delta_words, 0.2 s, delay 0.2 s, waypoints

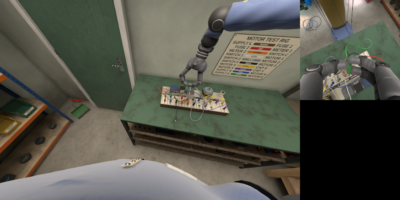R 241 461 483, -23 93 -27, -76 0 65, 1, tips 0 -15 159, 15 4 160, -15 12 161. Base. Camera 755, 0 79 62, 100 0 0

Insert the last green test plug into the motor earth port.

R right 70 tipnear 9 cw 29 tipleft 11 close 1t500506497i500496498m500493497 B500500500
